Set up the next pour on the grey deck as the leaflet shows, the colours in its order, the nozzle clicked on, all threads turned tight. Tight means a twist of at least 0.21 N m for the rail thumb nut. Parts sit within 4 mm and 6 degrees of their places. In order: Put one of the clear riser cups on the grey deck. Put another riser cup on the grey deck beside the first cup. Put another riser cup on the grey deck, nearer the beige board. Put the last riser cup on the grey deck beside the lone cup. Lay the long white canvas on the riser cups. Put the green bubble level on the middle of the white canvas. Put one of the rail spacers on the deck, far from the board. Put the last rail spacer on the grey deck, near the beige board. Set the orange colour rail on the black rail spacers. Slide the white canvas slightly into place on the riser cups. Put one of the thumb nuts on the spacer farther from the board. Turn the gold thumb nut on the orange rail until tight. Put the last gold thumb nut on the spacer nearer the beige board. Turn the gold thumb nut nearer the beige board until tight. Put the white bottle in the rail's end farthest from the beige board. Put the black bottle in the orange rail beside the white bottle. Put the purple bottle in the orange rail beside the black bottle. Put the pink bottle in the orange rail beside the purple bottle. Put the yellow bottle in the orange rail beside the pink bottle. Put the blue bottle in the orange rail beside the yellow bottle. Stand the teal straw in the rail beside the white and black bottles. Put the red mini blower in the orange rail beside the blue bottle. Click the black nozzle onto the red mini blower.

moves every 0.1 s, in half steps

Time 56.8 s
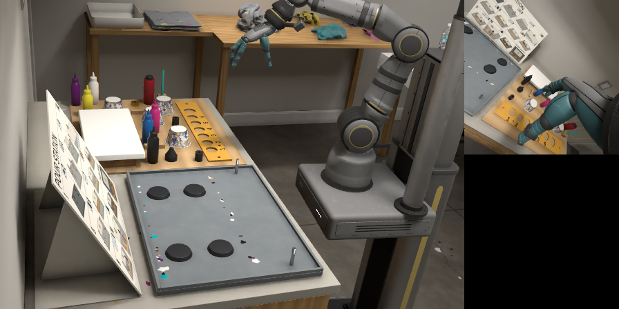C526 R525612613500600500402500479081t513490603i518589604m503590605e623585602

R498500501
R498494501
R498482501e500482500
R498462501e500464500
R498444501e498448501
R498434501e498442501
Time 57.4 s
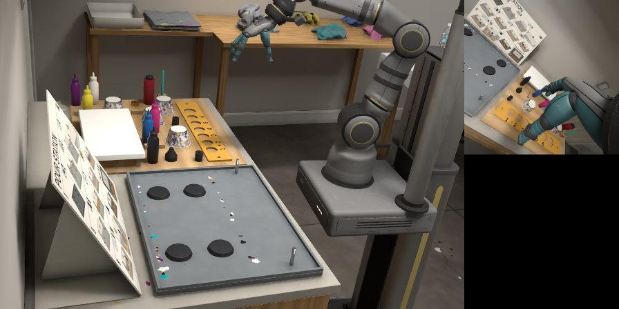C526 R525608613500600500402500479081t513490603i518589604m503590605e623581602

R498434501e498442501
R497438499e498442501
R498446501e500442500
R498460501e502448499
R498478501
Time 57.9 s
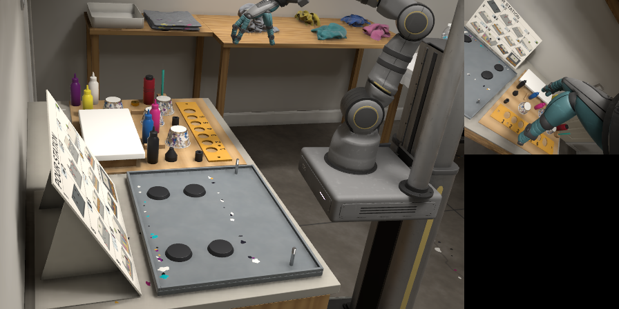C526 R525596613500600500402500479081t513490603i518589604m503590605e623570602

hold
hold
hold
R470520516500506500500t500502501i500498501m500498500
R444542533500512500500t500507501i500493501m500492500
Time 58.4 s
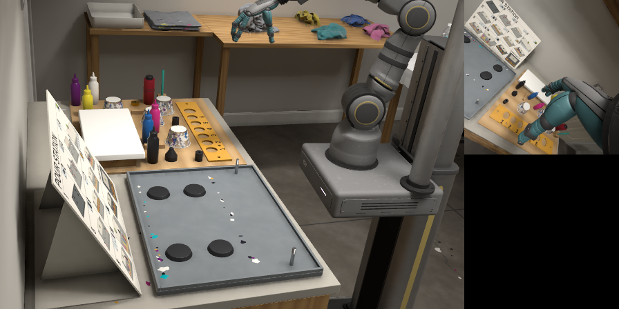C526 R524596613500600500402500480081t513491604i518588605m503588605e623568602

R416566548500518500500t500505501i500495501m500499500
R404576557500522500500t500514503i500491502m500494500
R401582560500524500500t500504500i500497500
R399584561500524500500i500497500
R399586561500524500500i500500499m500497500
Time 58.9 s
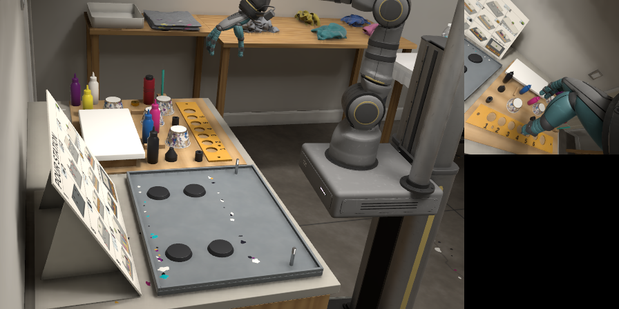C526 R506611624501600499400501494068t513500605i518579606m503581605e607565603

R398586562501524502500t500507500i500496500m500495500
R398588562501524502500t500500499i500500499m500498500
R398588562501524502500t500499500
R398588564503526501500i500502500m500501500
R400588563503526501500t500498500i500501500
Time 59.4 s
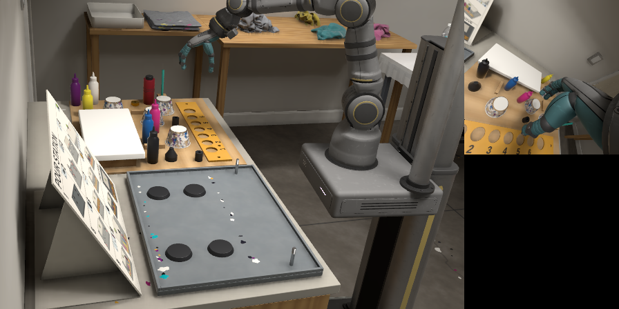C526 R486628636501600499401501510066t513500605i518579605m503579605e585567604

R400588563503526501500
R399588561501524502500
R399588561501524502500
R401590560501524502500
R403590560501526502500
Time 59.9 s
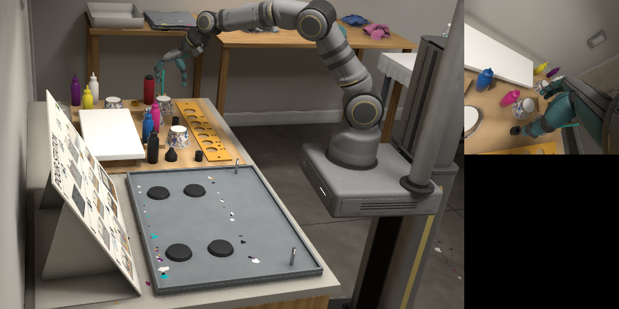C526 R467645647501600500404501526067t513500605i518579605m503579605e562578608

R406592556501524502500
R425588545501520502500
R449582533
R472558517501508504500
hold
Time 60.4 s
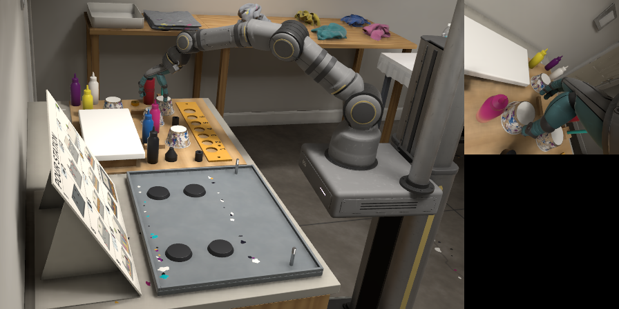C526 R455660655501600500407501537067t513500605i518579605m503579605e548594612

hold
hold
hold
hold
R500524500
R502550499
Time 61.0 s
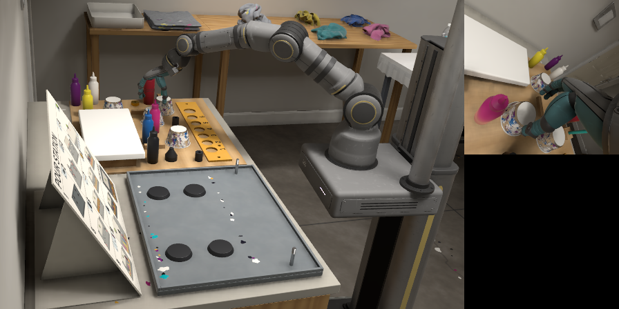C526 R455661655500600500407500537067t513500605i518579605m503579605e548595612

R502572499
R502574499
R502554499500498500500
hold
hold
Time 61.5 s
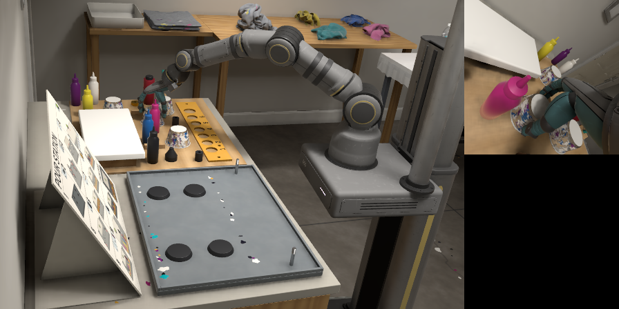C526 R455673655500600500407500537067t513500605i518579605m503579605e546599614

hold
hold
hold
Rt500505500i500494500m500495500
hold
Rt500505500i500495500m500495500
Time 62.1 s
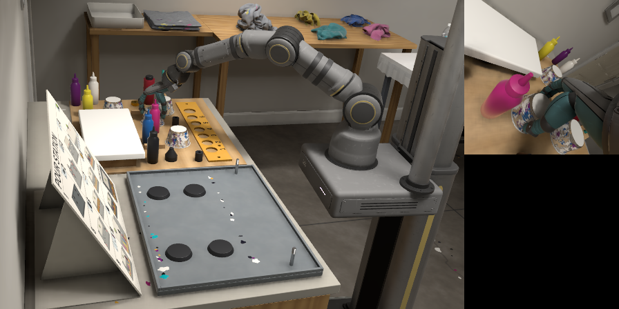C526 R455673655500600500407500536058t513504605i518574605m504575605e546599614

Rt500505500i500494500m500495500
Rt500505500m500495500
Rt500499500i500499500m500495500
Rt500502500i500498500m500499500
Rt500508500i500496500
Rt500513500i500493500m500499500
Rm500497500
R500484500t501512499i500492499m500495499
